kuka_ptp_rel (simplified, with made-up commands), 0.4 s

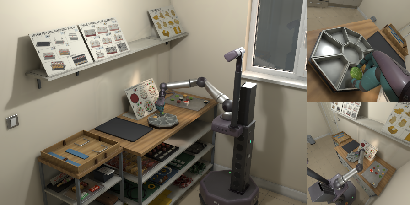R joints 14 67 65 57 -20 74 -79, 604 232 64, -1 0 -100, -30 95 1, 21, tips 15 22 124, 15 71 125, 7 44 67, -10 42 59, -22 41 54. Torso joints 608. Base. Camera -1119 2803 1406, 53 -76 -37, -82 -57 0

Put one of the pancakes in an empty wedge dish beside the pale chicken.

PTP_REL {A1 0.26, A2 1.16, A3 -0.97, A4 1.50, A5 -0.66, A6 -2.85, A7 -0.62}
GRIP(5.9)
